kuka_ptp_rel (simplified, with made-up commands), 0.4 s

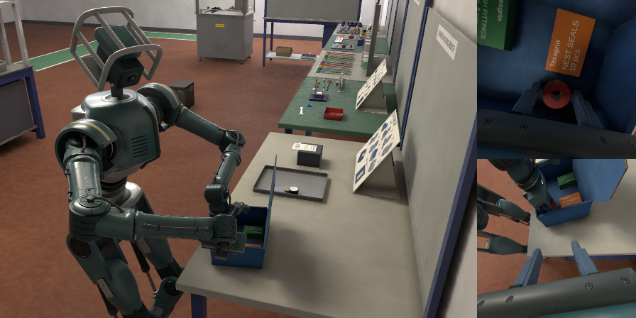R joints 84 57 -94 84 129 -77 -80, 466 -230 176, -20 63 -75, 98 19 -10, 50. L joints 66 10 -96 93 55 -83 99, 406 -22 21, 17 3 -98, 20 -98 1, 56. Torso joints 430. Base. Camera 777 -1149 903, -26 87 -42, 96 29 1

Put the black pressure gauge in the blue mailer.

L: PTP_REL {A1 2.65, A2 1.69, A3 2.79, A4 5.37, A5 2.68, A6 -4.44, A7 1.25}
